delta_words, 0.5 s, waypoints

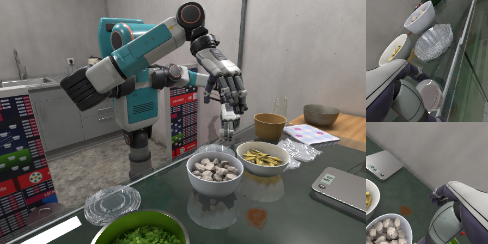R 102 156 536, 0 100 0, 67 0 -74, 93, tips 15 -10 122, 21 103 119, 4 105 123, -13 105 119, -28 101 98. L 187 406 901, 0 100 0, -4 0 100, 77, tips 15 -1 122, 23 -93 122, 6 -94 123, -9 -31 79, -18 -32 71. Camera 1351, -1 36 93, 100 1 0

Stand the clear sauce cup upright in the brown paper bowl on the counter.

R left 1 L left 1 close 16t500493500i501508501m500510500r500500500l501500500
